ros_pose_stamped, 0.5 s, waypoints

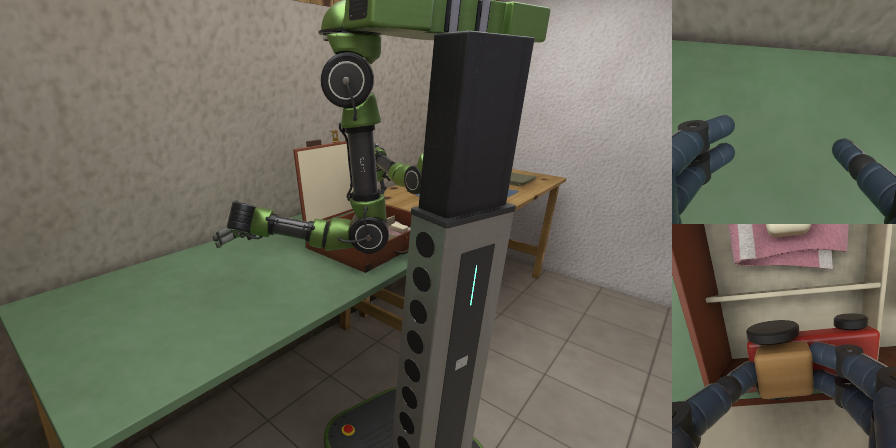R 624 -314 137, 0 0 -100, -26 97 0, 35, tips 0 -26 144, 12 26 146, -12 26 146. L 448 415 160, 78 20 -59, 24 -97 -2, 74, tips 0 46 146, 12 -45 147, -12 -45 147. Base. Camera -744 781 665, 79 -51 -35, -54 -84 2
right_pose: {position: {x: 0.6237, y: -0.3141, z: 0.1365}, orientation: {x: 0.132, y: -0.991, z: -0.001, w: 0.000}}
right_gripper: {position: 0.0349}
right_thumb: {thumb_x: 0.0000, thumb_y: -0.0258, thumb_z: 0.1444}
right_index: {index_x: 0.0115, index_y: 0.0263, index_z: 0.1461}
right_middle: {middle_x: -0.0115, middle_y: 0.0262, middle_z: 0.1463}
left_pose: {position: {x: 0.4478, y: 0.4148, z: 0.1598}, orientation: {x: -0.885, y: -0.102, z: -0.449, w: 0.063}}
left_gripper: {position: 0.0736}
left_thumb: {thumb_x: 0.0000, thumb_y: 0.0457, thumb_z: 0.1457}
left_index: {index_x: 0.0115, index_y: -0.0449, index_z: 0.1468}
left_middle: {middle_x: -0.0115, middle_y: -0.0449, middle_z: 0.1466}
base: {forward: 0.0000, left: 0.0000, turn_left: 0.000}

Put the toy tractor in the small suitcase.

right_pose: {position: {x: 0.6210, y: -0.3130, z: 0.1123}, orientation: {x: 0.128, y: -0.992, z: -0.001, w: 0.001}}
right_gripper: {position: 0.0201}
right_thumb: {thumb_x: 0.0000, thumb_y: -0.0146, thumb_z: 0.1414}
right_index: {index_x: 0.0115, index_y: 0.0170, index_z: 0.1436}
right_middle: {middle_x: -0.0115, middle_y: 0.0144, middle_z: 0.1433}
left_pose: {position: {x: 0.4480, y: 0.4147, z: 0.1598}, orientation: {x: -0.885, y: -0.102, z: -0.449, w: 0.063}}
left_gripper: {position: 0.0738}
left_thumb: {thumb_x: 0.0000, thumb_y: 0.0458, thumb_z: 0.1456}
left_index: {index_x: 0.0115, index_y: -0.0449, index_z: 0.1463}
left_middle: {middle_x: -0.0115, middle_y: -0.0447, middle_z: 0.1471}
base: {forward: 0.0000, left: -0.0001, turn_left: 0.000}
